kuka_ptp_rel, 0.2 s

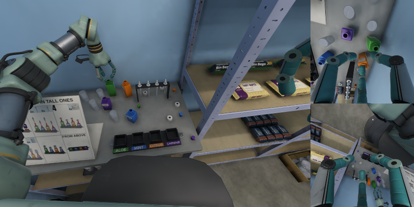R joints -29 130 89 124 -79 131 119, 228 -220 1315, 0 0 -100, -8 100 0, 45, tips 0 -31 147, 26 15 146, -26 15 146. L joints 87 32 -76 60 -141 121 36, 637 286 1033, 4 0 -100, 63 77 3, 37, tips 0 31 147, 21 -12 146, -21 -12 146. Torso joints 411. Base. Camera 103 3 1443, 65 2 -76, 4 -100 0

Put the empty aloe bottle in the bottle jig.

R: GRIP(45.1)
L: PTP_REL {A1 -0.44, A2 -4.76, A3 1.75, A4 -12.80, A5 -1.26, A6 -3.73, A7 6.03}
L: GRIP(26.8)
L: SET_thumb({thumb_x 0.0, thumb_y -4.0, thumb_z -0.2})
L: SET_index({index_x 1.6, index_y -1.0, index_z 0.9})
L: SET_middle({middle_x -1.3, middle_y -1.1, middle_z 0.9})
